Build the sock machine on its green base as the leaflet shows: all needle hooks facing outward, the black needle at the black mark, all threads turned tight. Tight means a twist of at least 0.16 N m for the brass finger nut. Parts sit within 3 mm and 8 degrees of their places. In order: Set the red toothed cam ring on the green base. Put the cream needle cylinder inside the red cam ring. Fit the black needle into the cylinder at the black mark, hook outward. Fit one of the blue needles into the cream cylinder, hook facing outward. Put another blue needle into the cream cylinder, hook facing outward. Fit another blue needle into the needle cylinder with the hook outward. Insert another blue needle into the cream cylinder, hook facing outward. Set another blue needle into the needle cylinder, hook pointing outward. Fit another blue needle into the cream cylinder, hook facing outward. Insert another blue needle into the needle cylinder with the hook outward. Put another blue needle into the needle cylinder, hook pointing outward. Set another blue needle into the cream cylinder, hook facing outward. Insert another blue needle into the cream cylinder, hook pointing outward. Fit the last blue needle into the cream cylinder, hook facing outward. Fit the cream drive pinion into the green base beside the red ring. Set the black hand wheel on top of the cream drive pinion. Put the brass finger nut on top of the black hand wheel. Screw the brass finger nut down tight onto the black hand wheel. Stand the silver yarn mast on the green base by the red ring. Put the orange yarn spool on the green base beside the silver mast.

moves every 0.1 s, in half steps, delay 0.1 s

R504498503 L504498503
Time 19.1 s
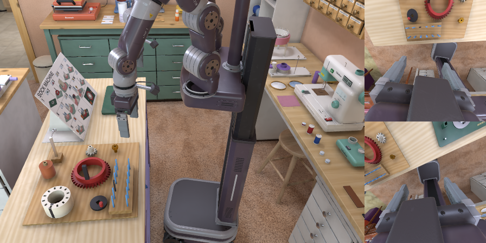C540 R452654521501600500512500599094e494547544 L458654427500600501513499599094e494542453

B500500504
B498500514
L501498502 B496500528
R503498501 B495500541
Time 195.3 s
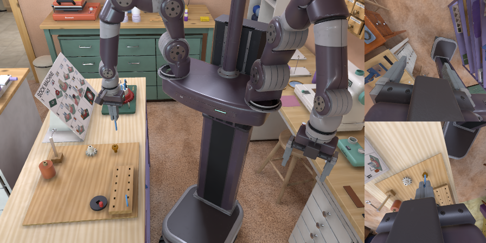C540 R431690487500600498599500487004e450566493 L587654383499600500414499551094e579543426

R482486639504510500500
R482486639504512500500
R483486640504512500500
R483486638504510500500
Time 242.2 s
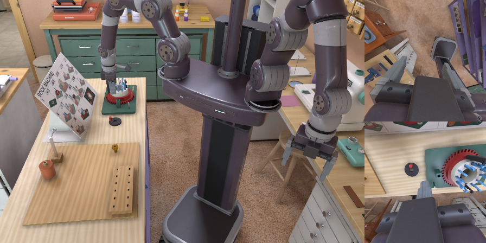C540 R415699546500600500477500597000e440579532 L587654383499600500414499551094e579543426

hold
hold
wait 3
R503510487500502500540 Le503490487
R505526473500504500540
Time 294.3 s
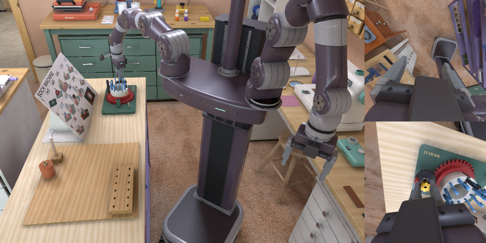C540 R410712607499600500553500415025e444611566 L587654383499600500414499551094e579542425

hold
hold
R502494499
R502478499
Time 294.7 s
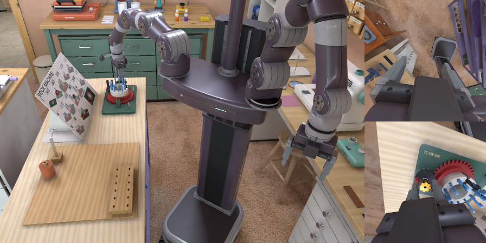C540 R410712607499600500554500416036e444611566 L587654383499600500414499551094e579542425

R499458494
R490432471500492500500
R481416440500484500500
R471420410500474500500
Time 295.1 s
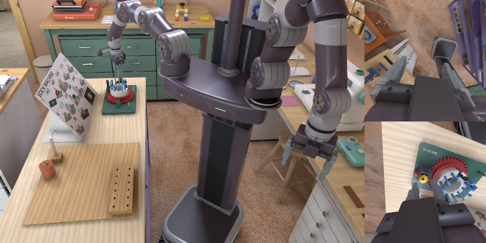C540 R409702604499600500557501418036e443603564 L587654383499600500414499551094e579542425

R462432387500468500500
R457444374499464498500
R457452372499464498494
R457458367499462498500
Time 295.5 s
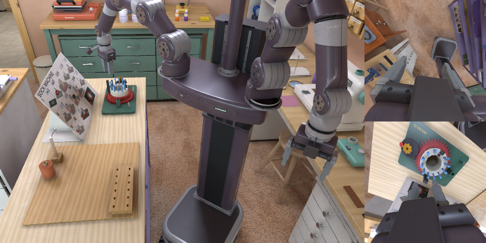C540 R401689580499600501575501433032e439584551 L587654383499600500414499551094e579542425

R457462367497462499500
R457466367497462499500
R457466367497462499500
R456468366497462499500
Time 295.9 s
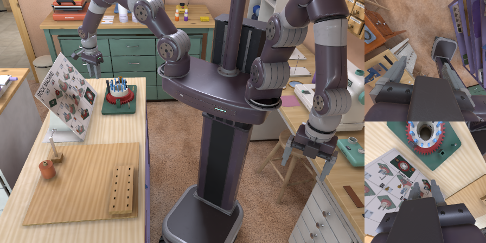C540 R391681553499600501590501456030e434574534 L587654383499600500414499551094e579542425

R456472366497462499500
R457474367500462500500
R456474366500462500500
R456476366497462499500
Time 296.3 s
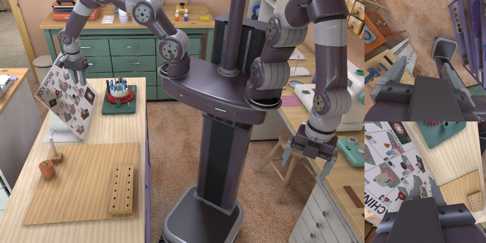C540 R382676526500600502598501482030e430570518 L587654383499600500414499551094e579542425

R456480370497462499500
R464488386498466501500
R470494408498472501500
R481504438498482501500
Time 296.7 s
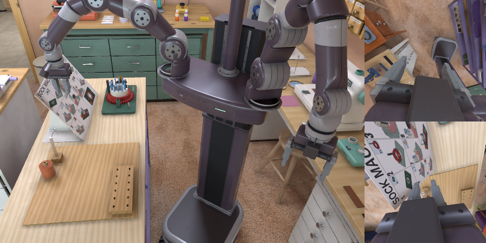C540 R373672500500600501600500507030e427572503 L587654383499600500414499551094e579542425

R490510467498490501500
R497506486
R501500497
hold
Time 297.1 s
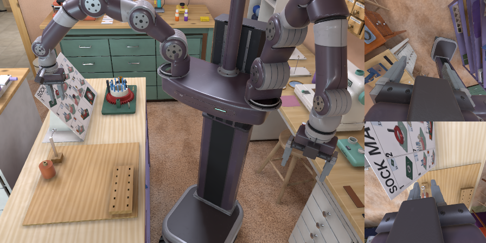C540 R371674494500600501599500514030e425575498 L587654383499600500414499551094e579542425

hold
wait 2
R502500504
hold
hold
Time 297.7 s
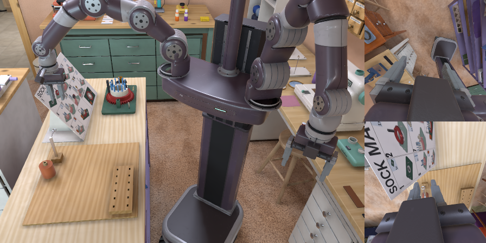C540 R371674494500600501599500514030e425575498 L587654383499600500414499551094e579542425

hold
B503502500
B512509500
B525519500
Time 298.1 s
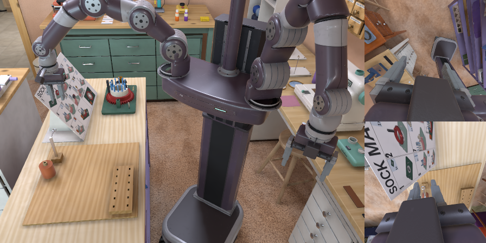C540 R371674494500600500599500514030e425575498 L587654382499600500414499551094e579542425

B536527500
B542532500
B545533500
B541531499
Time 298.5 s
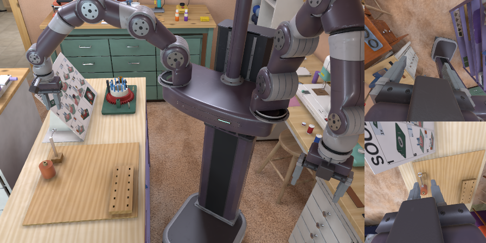C540 R373674473500600501599500514030e427575481 L590654362499600500414499551094e581542407

B533525499
B520515500
B509506500
hold
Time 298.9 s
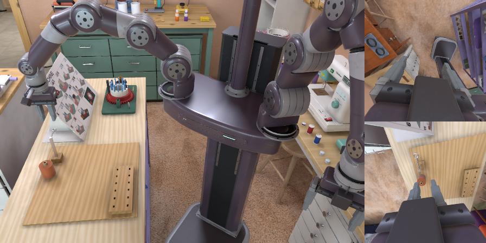C540 R375674458500600501599500514030e429575464 L591655346499600501414499552094e583542391

hold
hold
hold
hold
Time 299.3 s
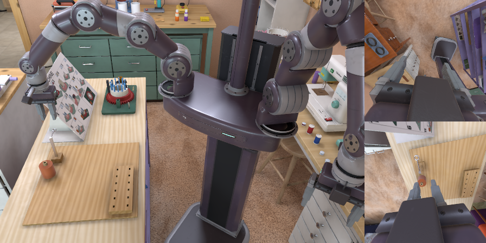C540 R374674460500600500599500514030e429575464 L590654348499600500414499552094e583542390

hold
hold
hold
R497510504
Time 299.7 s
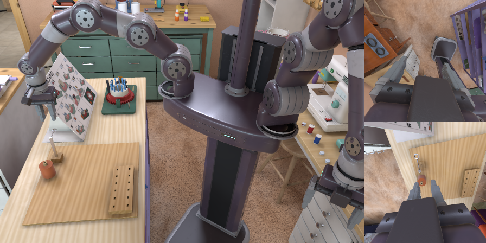C540 R374674459500600501599500514030e429575463 L590654347499600500414499552094e583542390

R490524503
R481548503500502500500
R473568504
R478576504498502501500
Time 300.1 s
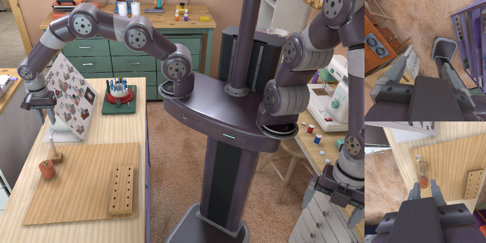C540 R371682460500600501599500513030e426580464 L591654347499600500414499552094e583542390

R487568504
R497548504
R503530501
R504514500
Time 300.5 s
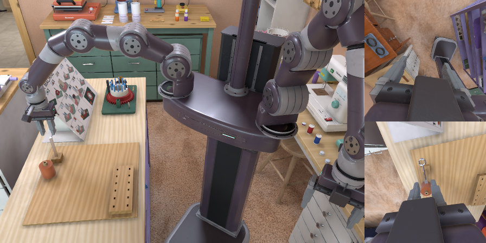C540 R368694460500600500599500512030e421592464 L590654347499600500414499552094e583542390

hold
hold
hold
hold
R503514501500498500500
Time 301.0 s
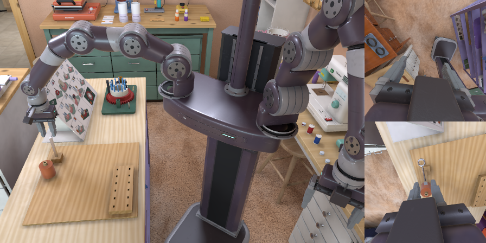C540 R368696460500600500599500512030e420594464 L590654347499600500414499552094e583542390

R504530500
R504544498
R502548499
R503540501
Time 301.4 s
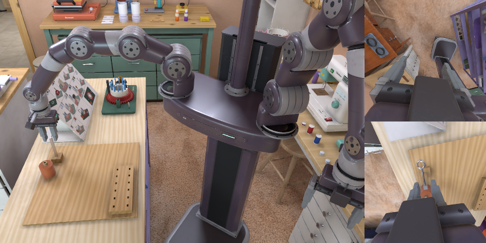C540 R368703460500600500599500513030e419598464 L590654347499600500414499552094e583542390

R503524501
R503508501
R503500501500500500470
hold
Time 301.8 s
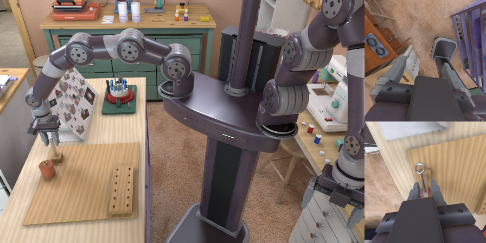C540 R368708460500600500599500513030e418603464 L590654347499600500414499552094e583542390

hold
hold
R503496501
R503486501
R503474501
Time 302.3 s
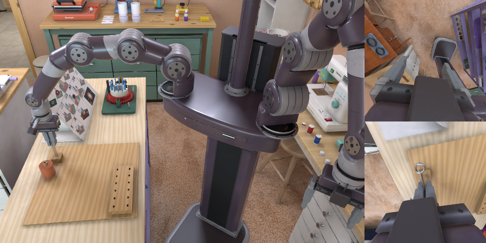C540 R368708460500600500599500513009e418604464 L590654347499600500414499552094e583542390

R501456502
R504446504
R512440525
R526444552
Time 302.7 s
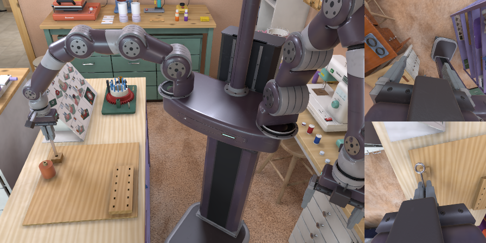C540 R369699461500600500599500513009e420597464 L590654347499600500414499552094e583542390

R541452582
R552460606
R556468617
R558476621
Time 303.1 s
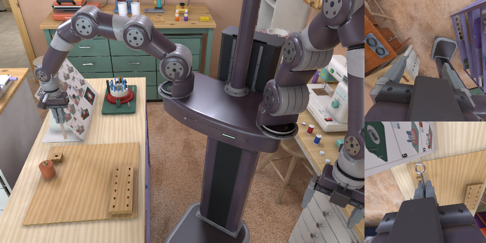C540 R377690479499600499599501513009e425584473 L590654347499600500414499552094e583542390

R560482620
R560482620
R560484620502502499500
R560488620
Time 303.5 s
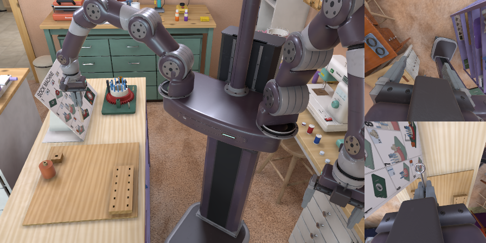C540 R389686504499600499599501513009e432577488 L590654348499600500414499552094e583542390

R560490620
R559490623
R558492621
R560496620
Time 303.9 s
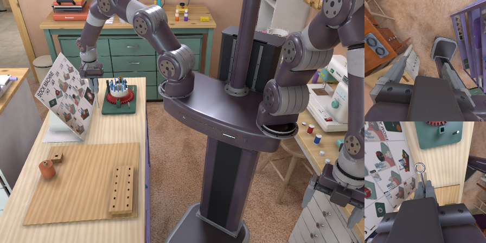C540 R401684529499600499599501512009e439576503 L590654348499600500414499552094e583542390

R559504618
R557510615
R546524593502502499500
R533534566
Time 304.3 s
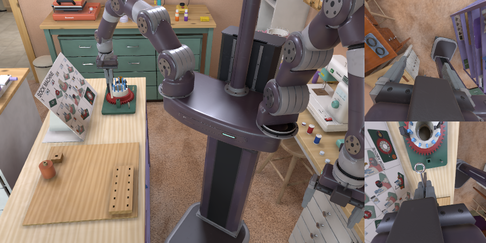C540 R412685553499600499599501512009e447579516 L591654348499600500414499552094e583542390

R519536533
R507528510
R502516499
hold
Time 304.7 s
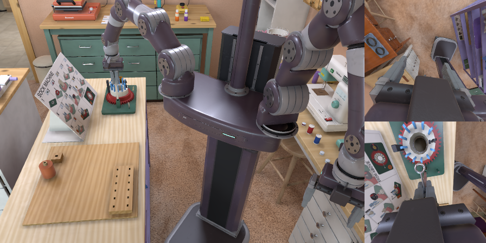C540 R416692559500600499599500511009e449586523 L591654348499600500414499552094e583542390

hold
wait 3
R501498497
R500498496
hold
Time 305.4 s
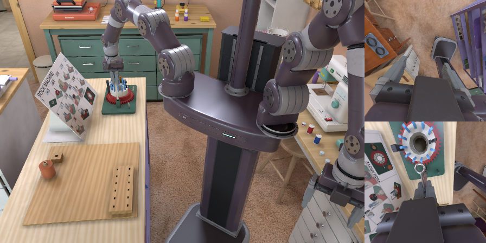C540 R416693559500600500599500511009e448587523 L591654348499600500414499552094e583542390

hold
R501498497
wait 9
R502500499503500501500
R502502499
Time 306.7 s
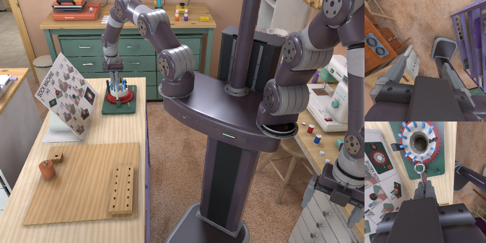C540 R415693559500600500599500512009e448587522 L591654348499600500414499552094e583542390

R502506499
R502508499
R502508499
R501508497
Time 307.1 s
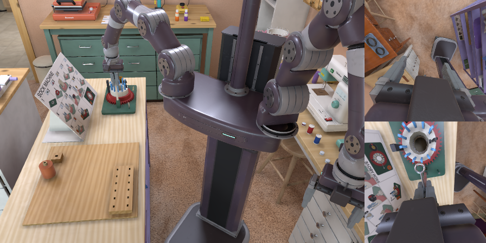C540 R415694559500600501599500512009e448588523 L591654348499600500414499552094e583542390

R501508497
R501508497
R501508497500500500500
R501508497
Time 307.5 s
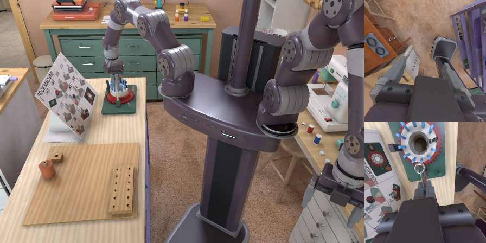C540 R416696559500600501599500512009e448589523 L591654348499600500414499552094e583542390

R501508497
R501508497
R501508497
R501508497
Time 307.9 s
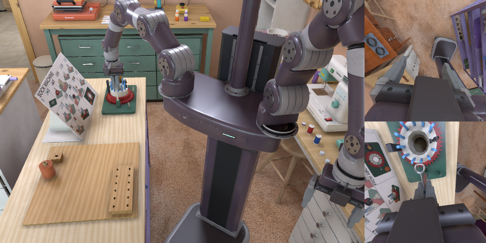C540 R415699559500600501599500511009e447591523 L591654348499600500414499552094e583542390

R501508497
R501506497
hold
hold
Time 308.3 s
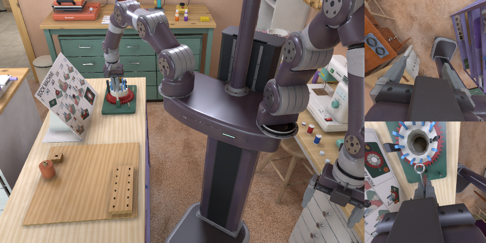C540 R415700559500600501599500512009e447592523 L591654348499600500414499552094e583542390

R501498497
hold
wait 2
R501498497500500500516
hold
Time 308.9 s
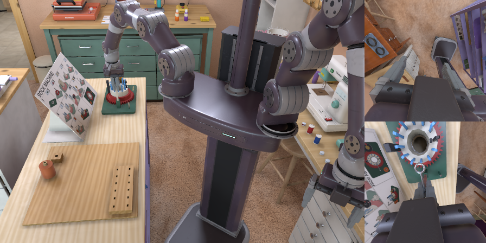C540 R415700559500600501599500512009e447592523 L591654348499600500414499552094e583542390

hold
hold
R502492499
R502474499
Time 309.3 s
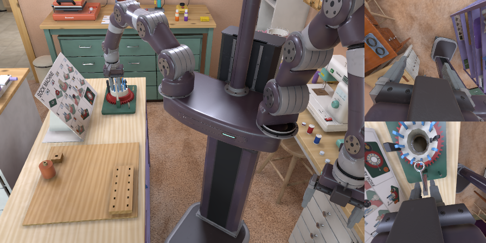C540 R415700559500600501599500512025e447592523 L591654348499600500414499552094e583542390

R502454499
R502436499
R498432487
R487442464500506500500
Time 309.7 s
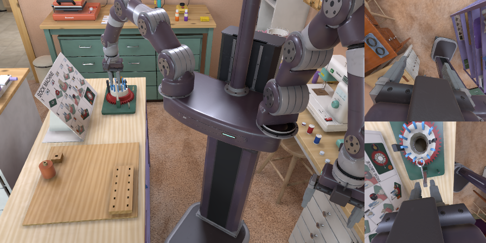C540 R415690559500600502599500512025e448586522 L591654348499600500414499552094e583542390

R475462432498510501500
R461480399497516499500
R453492378497520499500
R450502368500522500500
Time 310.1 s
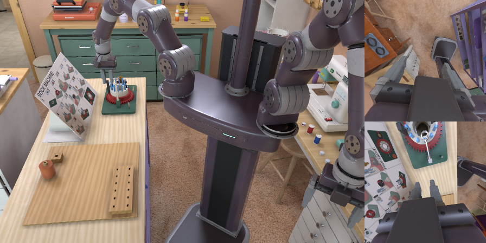C540 R409683543500600501600500503025e446577513 L591654348499600500414499552094e583542390

R450508368498522501511
R450512368498520501500
R451514370498520501500
R452516367496522502500
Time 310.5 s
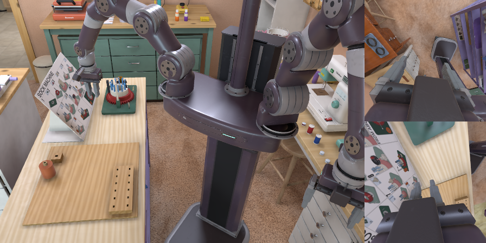C540 R398685516500600502599500487025e439574498 L590654348499600500414499552094e583542390

R450518368496522502500
R450518368498520501500
R450520368498520501500
R450522368496522502500
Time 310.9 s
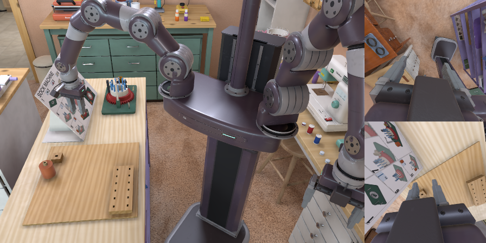C540 R388689488501600502596500472036e431578482 L590654348499600500414499552094e583542390

R451524370496522502500
R451526370497522504500
R452528372499520503500
R452534372498520501500
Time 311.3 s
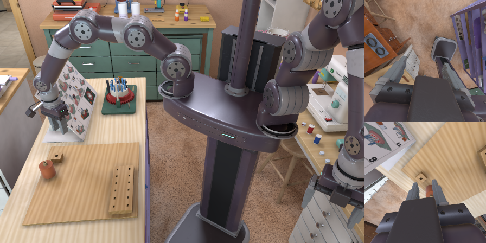C540 R377695462500600501590500457036e425586466 L590654347499600500414499552094e583542390

R457542383496518502500
R467548407496514502500
R479548439497510504500
R490540471499506503500
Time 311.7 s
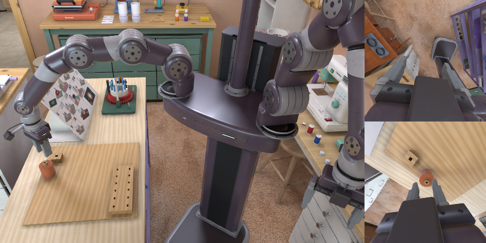C540 R369704440501600501585499447036e421601453 L590654347499600500414499552094e583542390

R498526492
R502512499
hold
hold
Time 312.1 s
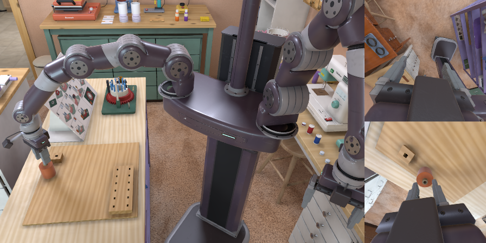C540 R368709437500600500584500446036e420608450 L590654347499600500414499552094e583542390

hold
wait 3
R502498504
R503498505
hold
